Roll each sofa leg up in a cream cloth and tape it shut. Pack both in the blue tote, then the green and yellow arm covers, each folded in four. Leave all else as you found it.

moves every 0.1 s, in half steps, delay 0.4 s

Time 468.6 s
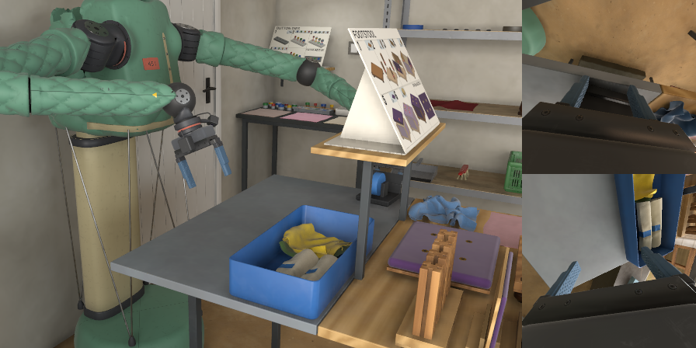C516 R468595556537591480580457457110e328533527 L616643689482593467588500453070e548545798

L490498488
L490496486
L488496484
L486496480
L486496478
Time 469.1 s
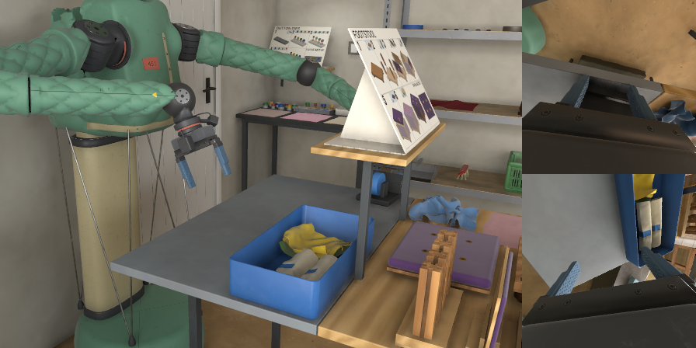C516 R468595556537590480580457457110e328533527 L615643688482593467588500453070e548546797

L486496476
L486498476e504508470
L486498478e504504472
L488496480
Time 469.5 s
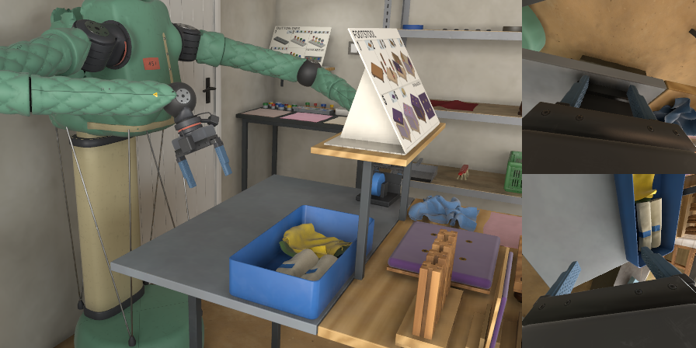C516 R469595556537591480580457457110e328533527 L614643685482593468588500452070e548546796

L488496480
L488496480
L488496482
L490496488
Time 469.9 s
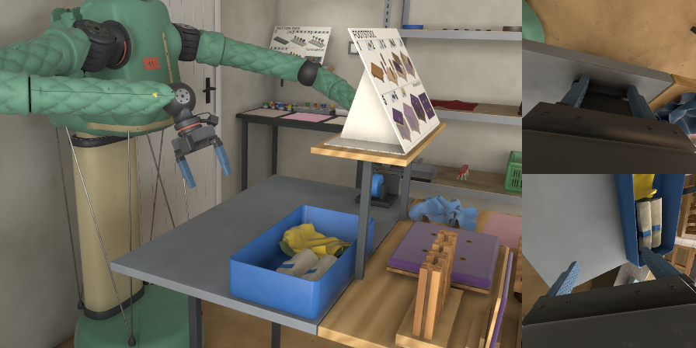C516 R468595556537590480580457457110e328533527 L612643681483593468588500452070e549545794

hold
hold
L500494502
L504488510
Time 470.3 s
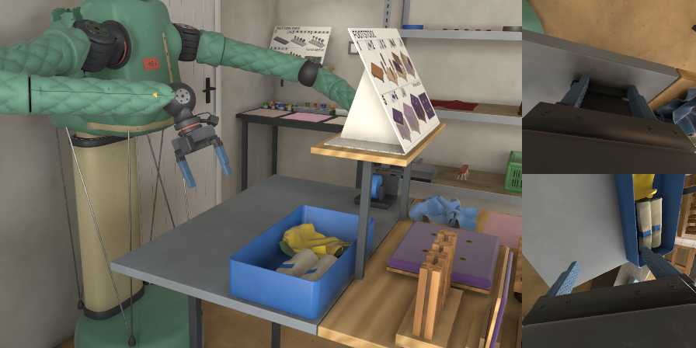C516 R468595556537591480580457457110e328533527 L611643678483593468588500453070e549545792

L506480524
L504468536
L495450540e500478524
L488436538500500500503
L476430536
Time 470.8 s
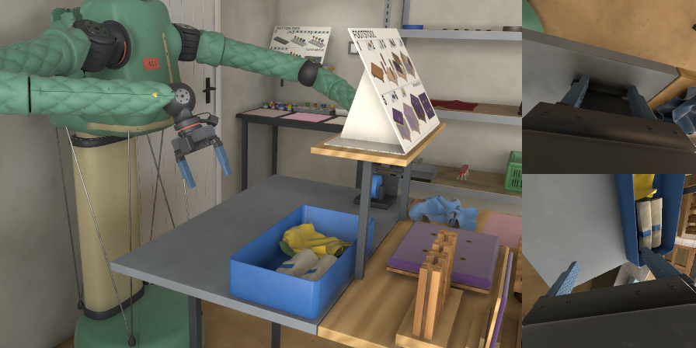C516 R468595556537591480580457457110e328533527 L611642679482593468588500452070e549545792

L464426538500500500508
L455428539500500492500e485464558
L451426539498500484507e479458568
L443430541498500482500e475460570
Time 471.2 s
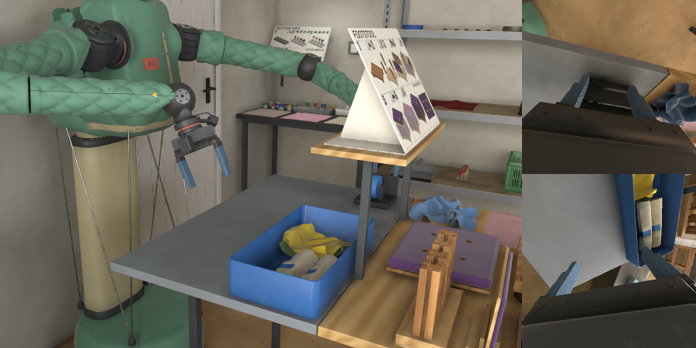C516 R468595556538590480580457457110e328533527 L610632686483593467588500453072e548540801

L437436541498498482507
L431440541500498482500
L431446541500498482508
L429454541500500482500
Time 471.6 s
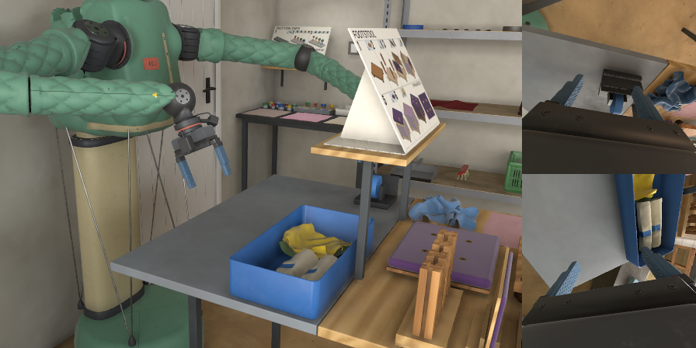C516 R468595556538590480580457457110e328533527 L601617694489594467588494453087e544530817

L429460539498500484507
L434466535498500484500e467488548
L440472531500498486500e474486538
L446476527500498488500
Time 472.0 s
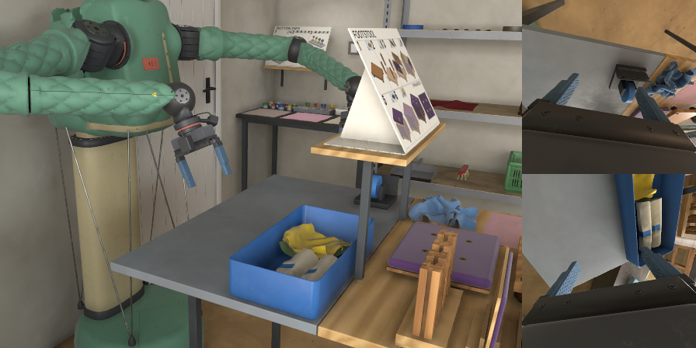C516 R468595556538590480580457457110e328533527 L587604703503594467587481454102e536524835

L454482521500500490500
L474488512
hold
L498498502500500500500
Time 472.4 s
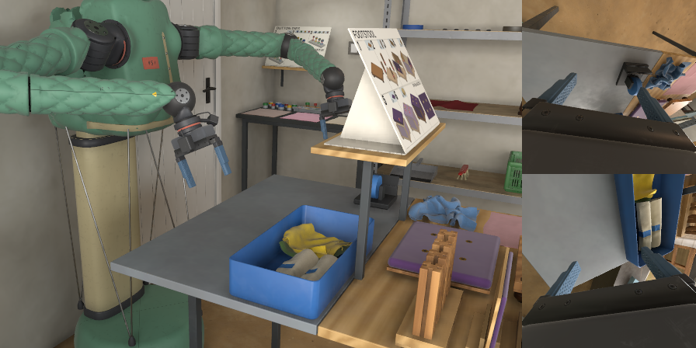C516 R468594556538590480580457457110e328533527 L573597710515593466584470455109e527520847

hold
hold
hold
hold
